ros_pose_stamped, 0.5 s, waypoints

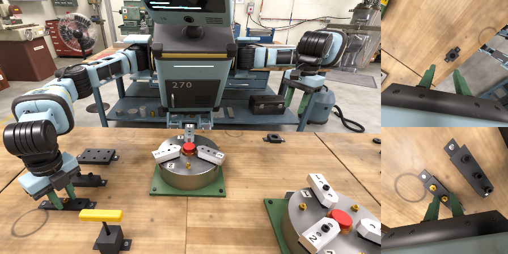R 664 -374 26, -1 0 -100, -83 55 0, 26. L 410 345 171, 0 0 -100, -90 -44 0, 44. Base. Camera 1016 -58 480, -84 5 -54, 5 100 2
right_pose: {position: {x: 0.6640, y: -0.3740, z: 0.0256}, orientation: {x: 0.472, y: -0.881, z: 0.000, w: 0.004}}
right_gripper: {position: 0.0256}
left_pose: {position: {x: 0.4102, y: 0.3452, z: 0.1707}, orientation: {x: -0.849, y: 0.528, z: -0.001, w: 0.001}}
left_gripper: {position: 0.0437}
base: {forward: 0.0000, left: 0.0000, turn_left: 0.000}

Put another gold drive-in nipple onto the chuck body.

right_pose: {position: {x: 0.6637, y: -0.3741, z: 0.0265}, orientation: {x: 0.472, y: -0.881, z: 0.002, w: -0.001}}
right_gripper: {position: 0.0000}
left_pose: {position: {x: 0.4099, y: 0.3450, z: 0.1709}, orientation: {x: -0.849, y: 0.528, z: -0.001, w: 0.001}}
base: {forward: -0.0001, left: 0.0002, turn_left: 0.000}
